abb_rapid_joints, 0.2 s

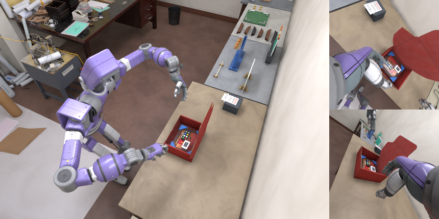R joints 105 74 -85 120 92 -32 -13, 492 -171 174, 27 21 -94, 55 77 33, 61, tips 15 9 125, 24 85 126, 6 85 125, -10 40 66. L joints 108 70 -67 112 96 -71 113, 509 195 269, 11 -86 -50, -55 -47 69, 62, tips 15 -8 125, 24 -85 126, 7 -85 125, -10 -40 66. Torso joints 439. Base. Camera 682 -717 1269, -18 61 -77, 96 29 1
T_ROB_R: MoveAbsJ [105.5,74.5,-84.8,120.0,91.7,-31.6,-13.5], vmax, fine, tool0;
T_ROB_R: g_MoveTo 61.4;
T_ROB_R: Set_thumb [15.2,8.7,124.6];
T_ROB_R: Set_index [23.7,85.0,125.7];
T_ROB_R: Set_middle [6.3,85.1,125.2];
T_ROB_R: Set_ring [-9.9,40.4,66.2];
T_ROB_L: MoveAbsJ [108.4,70.4,-67.4,111.8,95.7,-70.9,112.9], vmax, fine, tool0;
T_ROB_L: g_MoveTo 61.9;
T_ROB_L: Set_thumb [14.6,-8.2,124.8];
T_ROB_L: Set_index [24.1,-85.3,125.6];
T_ROB_L: Set_middle [6.7,-84.8,125.5];
T_ROB_L: Set_ring [-10.1,-39.9,65.6];
Set_torso [439.4];
Set_base [0.0,0.0,0.0];

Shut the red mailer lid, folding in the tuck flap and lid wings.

T_ROB_R: MoveAbsJ [105.5,74.3,-84.8,119.9,91.6,-31.7,-13.4], vmax, fine, tool0;
T_ROB_R: Set_thumb [15.4,8.3,124.7];
T_ROB_R: Set_middle [6.3,85.1,125.3];
T_ROB_R: Set_ring [-9.9,40.3,65.8];
T_ROB_L: MoveAbsJ [108.4,70.4,-67.4,111.5,95.8,-70.8,112.7], vmax, fine, tool0;
T_ROB_L: g_MoveTo 62.1;
T_ROB_L: Set_thumb [14.6,-8.1,124.8];
T_ROB_L: Set_index [24.1,-85.5,125.6];
T_ROB_L: Set_middle [6.6,-85.0,125.5];
T_ROB_L: Set_ring [-10.1,-40.0,65.2];
Set_base [19.6,27.8,-1.8];
